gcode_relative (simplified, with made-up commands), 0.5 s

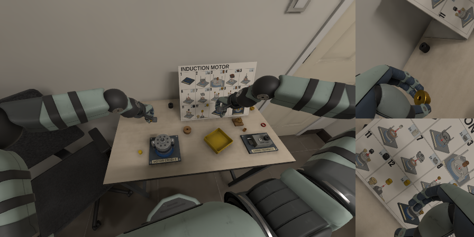R 463 -344 113, 0 0 -100, 99 -14 0, 40, tips 13 13 105, 20 66 106, 6 66 105, -8 34 55. L 533 7 92, 0 0 -100, -91 42 0, 18, tips 12 -23 104, 20 -54 105, 5 -53 105, -8 -36 47. Base. Head -16 51. Camera 128 -23 562, 61 -18 -78, -28 -96 0

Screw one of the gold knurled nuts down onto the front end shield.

T1 G91 G1 X0.0 Y0.0 Z0.0 A0.0 B0.0 C0.0 S39.8
T2 G91 G1 X-78.5 Y-49.4 Z34.2 A-0.2 B-0.7 C20.1 S3.8
